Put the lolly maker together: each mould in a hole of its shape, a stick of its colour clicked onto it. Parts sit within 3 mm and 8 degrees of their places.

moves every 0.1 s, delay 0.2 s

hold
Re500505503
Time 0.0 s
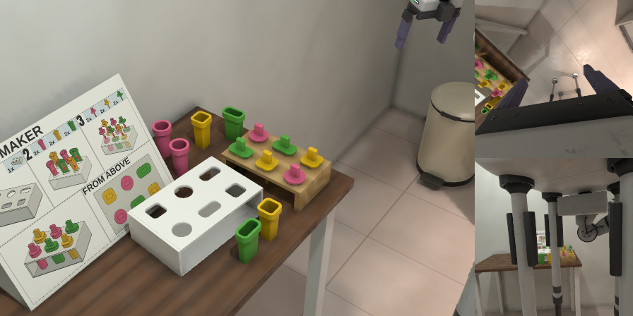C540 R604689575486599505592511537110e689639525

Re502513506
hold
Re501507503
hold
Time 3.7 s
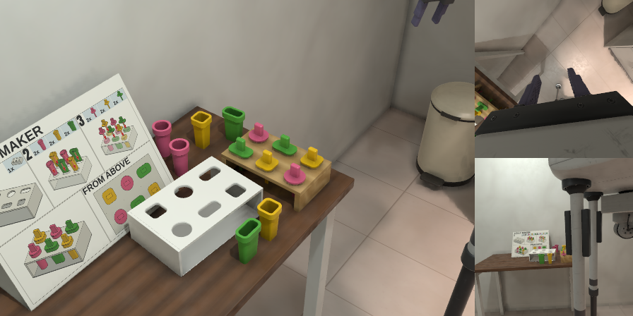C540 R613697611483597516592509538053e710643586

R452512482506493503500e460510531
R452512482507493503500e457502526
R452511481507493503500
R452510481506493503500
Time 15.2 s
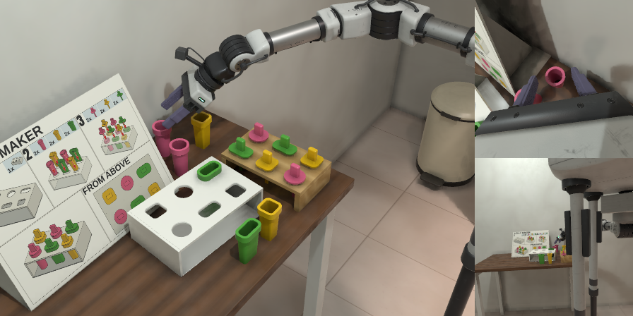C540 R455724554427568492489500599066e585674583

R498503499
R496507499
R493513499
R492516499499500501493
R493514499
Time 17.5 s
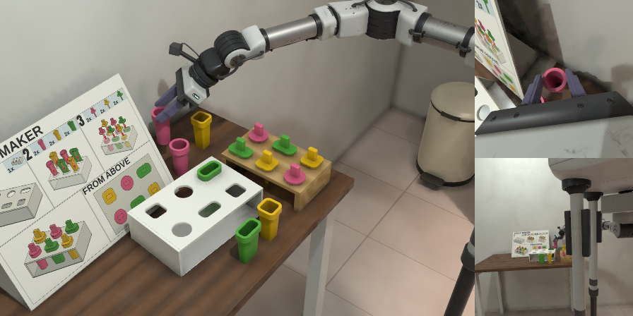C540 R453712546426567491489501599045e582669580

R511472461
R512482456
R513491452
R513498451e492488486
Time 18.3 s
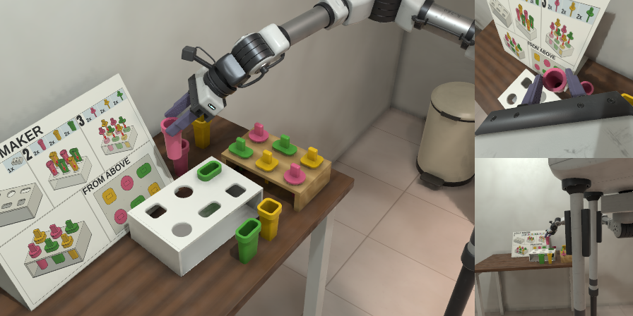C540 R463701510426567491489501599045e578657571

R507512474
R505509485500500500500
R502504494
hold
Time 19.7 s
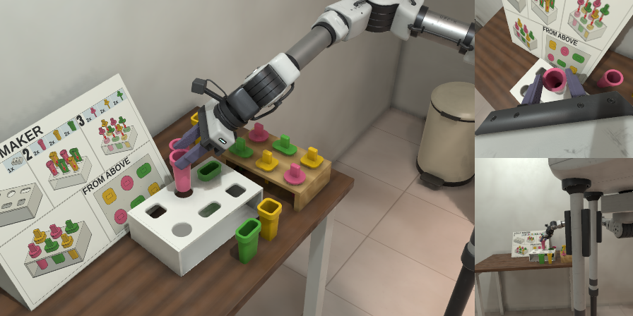C540 R467712498426567492490501600045e574661567

R500534500e498515499
R500529500
R500522501
R500515501
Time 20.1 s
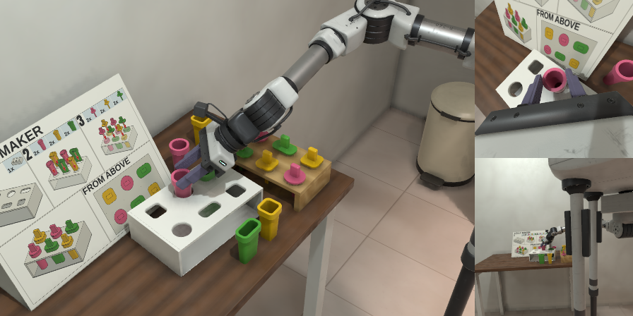C540 R467726498426567492490500600045e573668566

R500510500
hold
R500502500500500500515
hold
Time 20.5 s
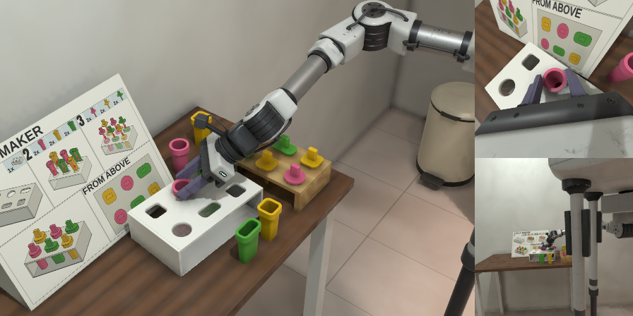C540 R467729498426566492490501600045e573671566

hold
hold
hold
hold
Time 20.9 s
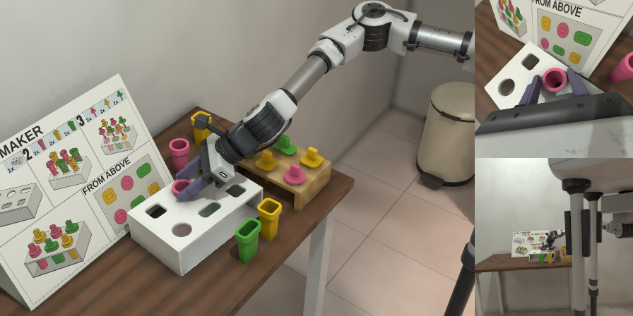C540 R467729498426567492490501600060e573671566

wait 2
R502494500
R504488502500500500503
R506485511500502500500
R506488521500504500500
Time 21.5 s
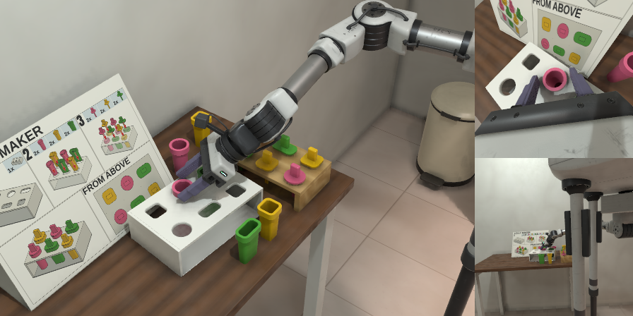C540 R468726499426566493491501600060e573670567

R506493535500509500500
R507499547500514499500e513494519
R507501552500517499500e512495517
R507501551500518500500e511497515
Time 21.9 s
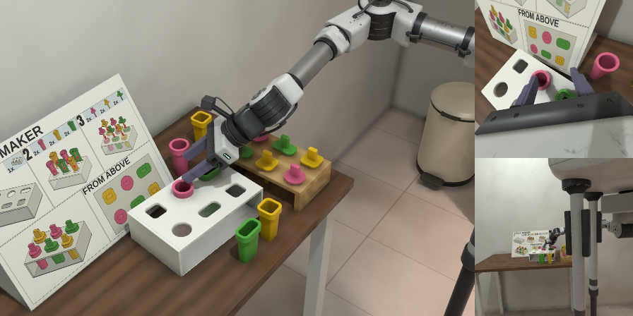C540 R471724516426567505507501600063e578667574

R507501549500519500500e509498512
R507501548500519500500e508498510
R507501549500518500500
R508500550500518499500
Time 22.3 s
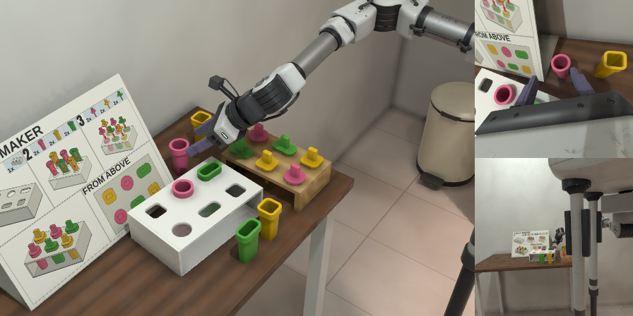C540 R473724534429567522531501595063e582666580

R508500549500517499500
R507501545500514500500
R505501534500509500500
R503500521500505500500
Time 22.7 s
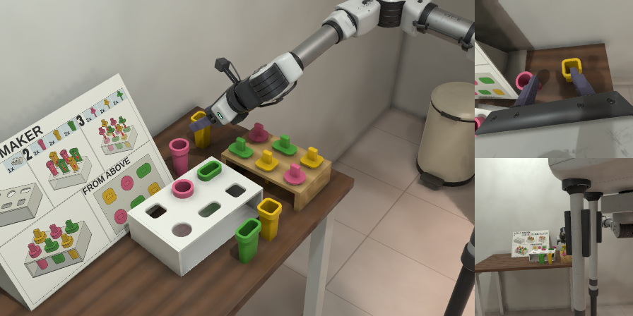C540 R477724555437567538553501585063e586666584

R502500509
hold
R500500500
hold
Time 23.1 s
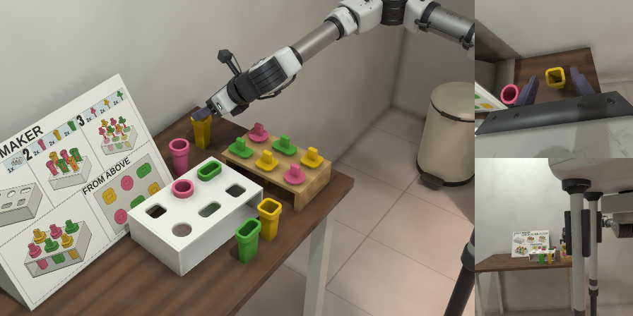C540 R478724561439567541556501583063e588666586

hold
R499503500500501499500
R497507501501501499500
R495512503
R494515504500501500492
R495513503
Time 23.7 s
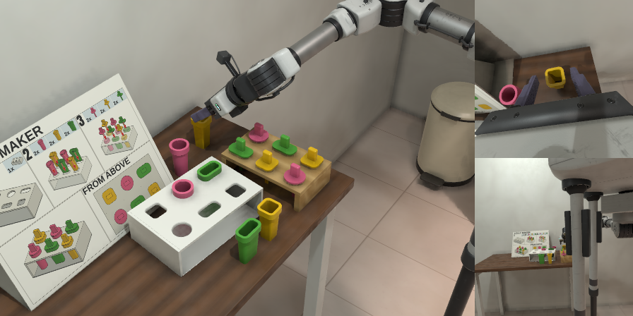C540 R477726561440568542557500582063e587668585

R496509502e496501496
Re498499498
R500500501
hold
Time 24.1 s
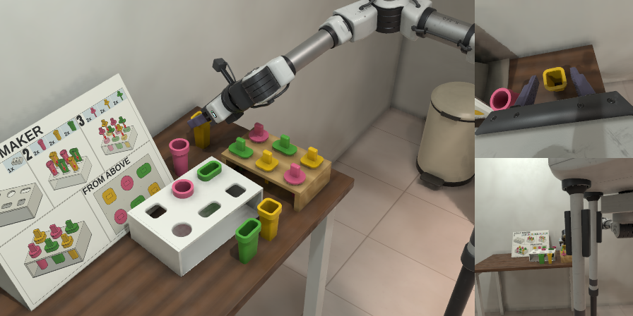C540 R475731563440568543558500582057e585670584

R500501500500500500473
hold
R500500500
hold
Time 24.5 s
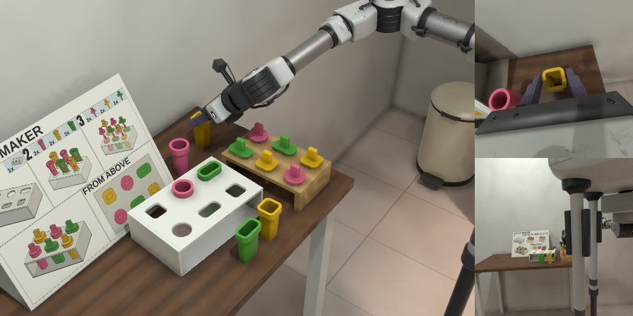C540 R475731563440568543558500582042e585670584

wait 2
R500494500
R500487499
R499479496500498500500
R497472491500495500500
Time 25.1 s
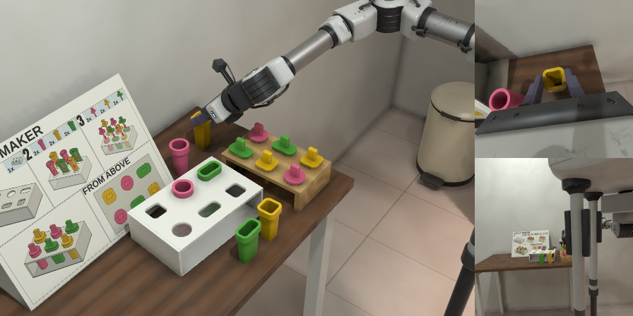C540 R475730563440568543558500582042e586668584

R495467484500490500500
R493463477500485500500
R492465474500482500500
R491468473500482500500
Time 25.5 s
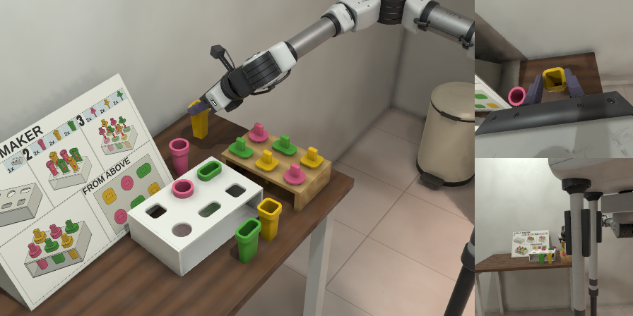C540 R473715556435568534546500589042e587662585

R491474470500482500500
R491480468500482500500
R490486466500482500500
R490491466500482500500
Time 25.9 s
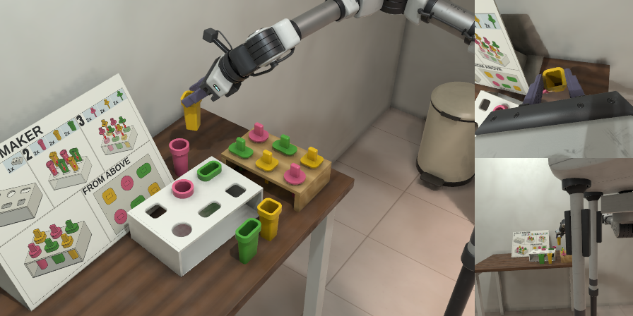C540 R469703543428568515520500598042e587657584

R490495465500482500500
R491498465499482500500
R491500465499482500500
R491500465500482500500
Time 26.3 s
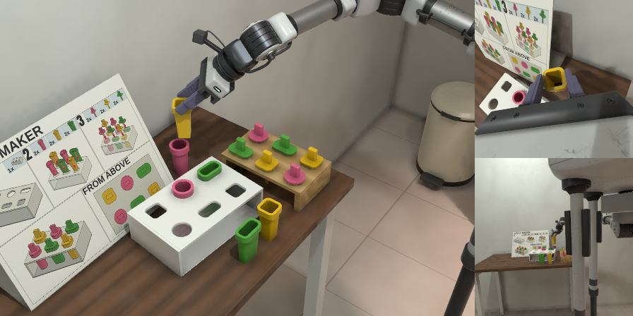C540 R465701530427568497496500600042e584659580

R492500465500482500500
R492500464500482500500
R491500464500482500500
R491500463500482500500
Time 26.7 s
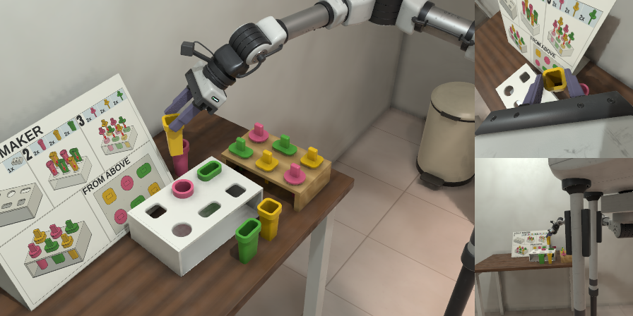C540 R461701515430568477469500595042e579663575

R491500461500482500500
R491503459500482500500
R491508460500483500500
R491512463500486500500
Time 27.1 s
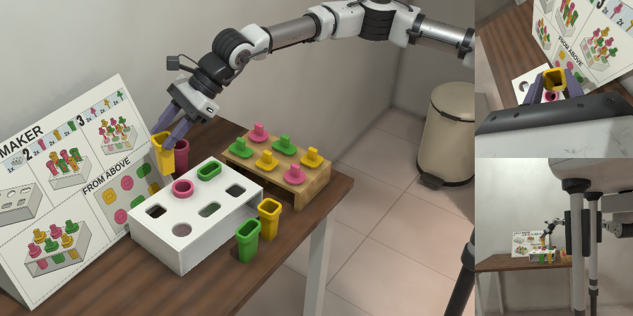C540 R457701495441568457442501581042e571669563

R493511473500490501500
R496508484500494501500
R499504493
R500502497500499500500
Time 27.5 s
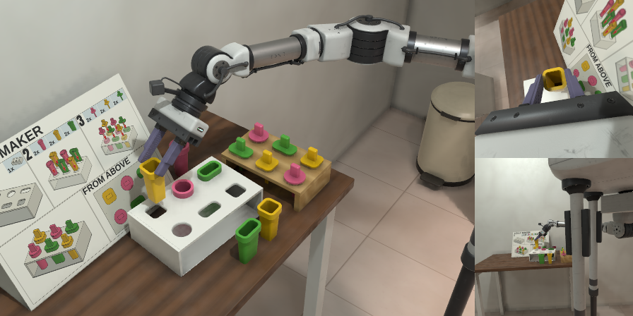C540 R454705484448568448430500571042e566674551

R500500500
hold
hold
R500500501
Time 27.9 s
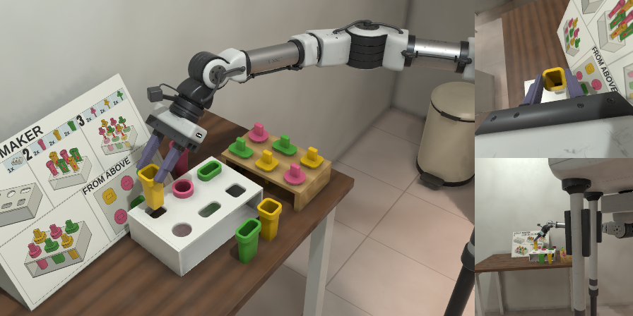C540 R454706483449568448429500570042e566674551

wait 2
R500504500
R500510500499500501500
R499519501
R500528501
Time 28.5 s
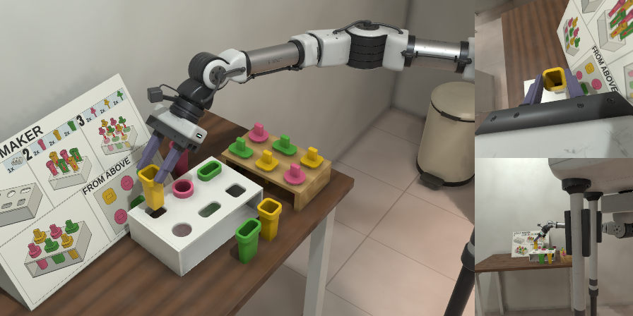C540 R454708483448567447429500570042e566675551

R500533500
R500534500
R500529500
R500523500
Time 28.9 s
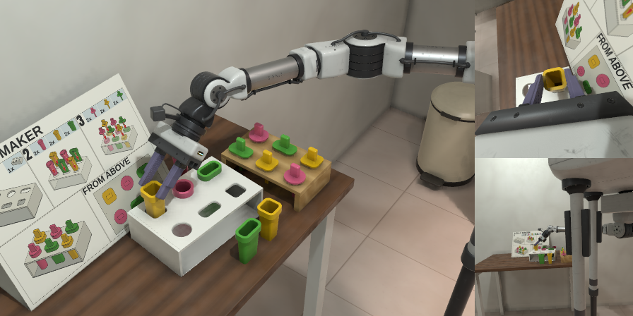C540 R454721483448567447429500570042e567682551

R500516500
R500511500
hold
R500501500500500500515
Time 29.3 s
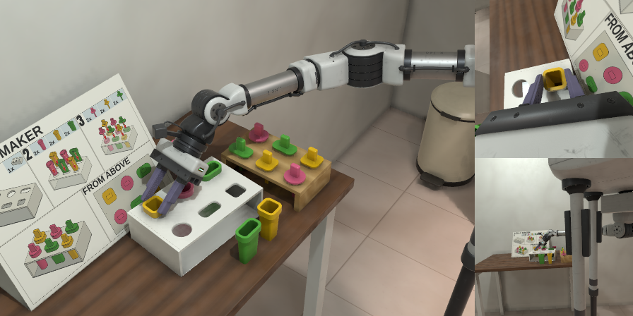C540 R454729483448567447429500570042e567687551

hold
hold
hold
hold
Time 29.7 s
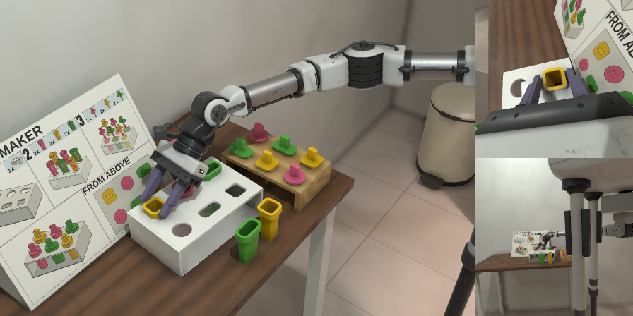C540 R454729483448567447429500570057e567687551

hold
R501494501
R503489503500500500510
R504484507500501500500
R505481512500502500500
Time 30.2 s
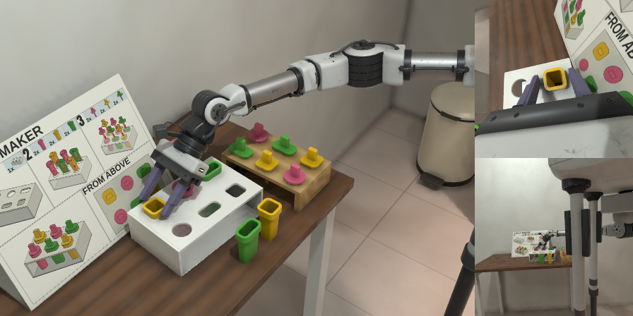C540 R455726484448567447429500570057e567686552

R506483524500506500500
R508489535500510500500
R509494543500514500500
R509498545500516500500
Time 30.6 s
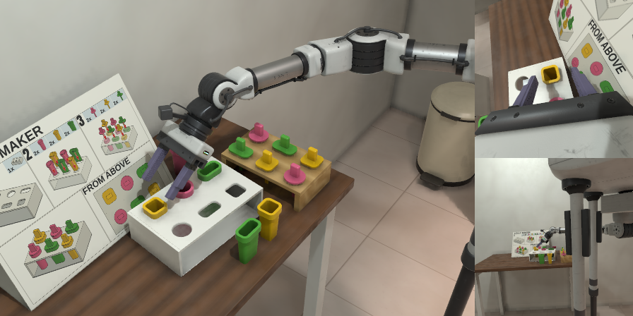C540 R457720493444567452435500576067e571681563

R509500545500517500500
R509500545500517500500
R510500546499516499500
R510501546499516499500
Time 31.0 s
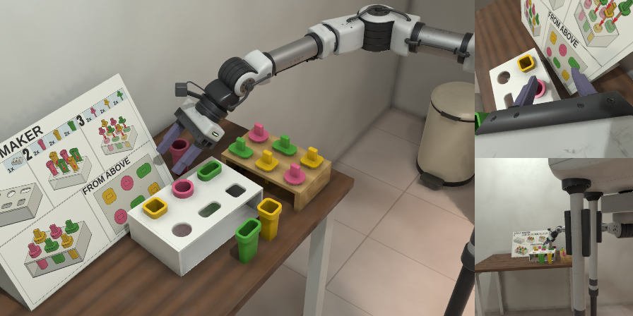C540 R461720513433567468457500590067e579675577

R509506543500515499500
R508510538501512500500
R506510527500508500500
R504508516500504500500
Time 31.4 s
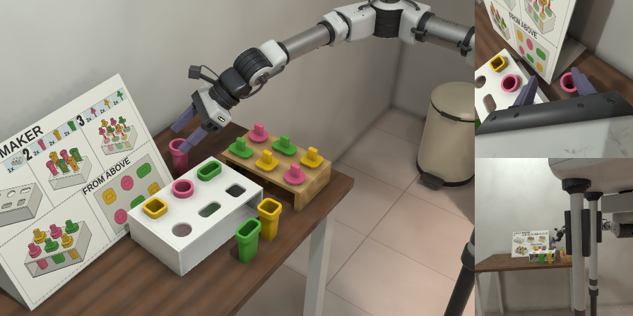C540 R465722532428567483477500597067e587674585

R502505507500502499500
hold
R500500499500500500500
hold
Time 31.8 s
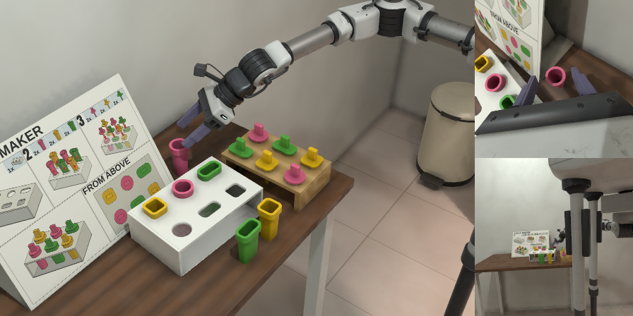C540 R466724536428568485481501598067e588675587

R500500500
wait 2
R498503500
R496507499
R494512499501500500500
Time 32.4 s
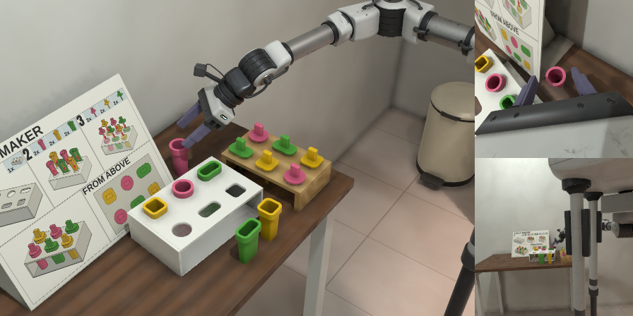C540 R466724536428567485481501598067e588675587

R492515499501500500493
R493513499
R495509498
hold
